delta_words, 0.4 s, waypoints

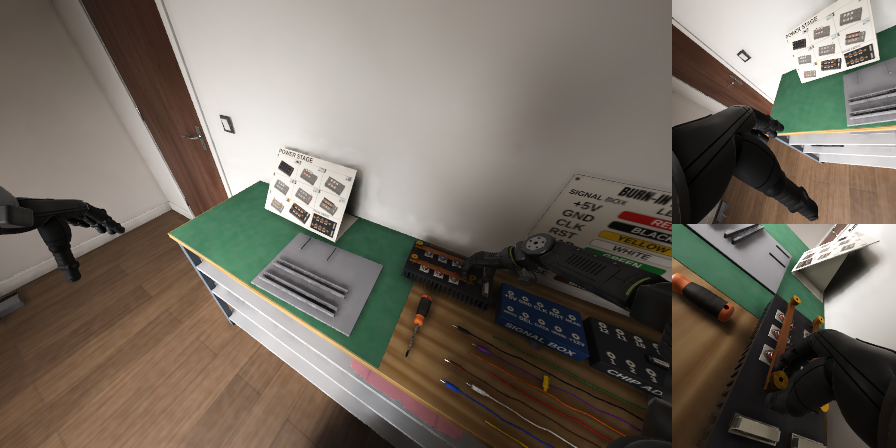R 429 582 422, 1 100 -1, -75 2 66, 25, tips 12 21 105, 20 58 106, 5 58 105, -8 34 55, -18 33 48. L -377 259 242, 0 100 0, 13 0 -99, 81, tips 13 10 103, 18 -89 104, 3 -90 105, -11 -90 102, -24 -88 86. Base. Camera 664, 0 65 76, 100 0 0

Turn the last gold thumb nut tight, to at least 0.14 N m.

R left 3 up 1 away 1 tipaway 1 ccw 22 tipleft 1 close 1t500500500i500501499m500500500r500500500l500500501 L left 1 away 1 B500500500
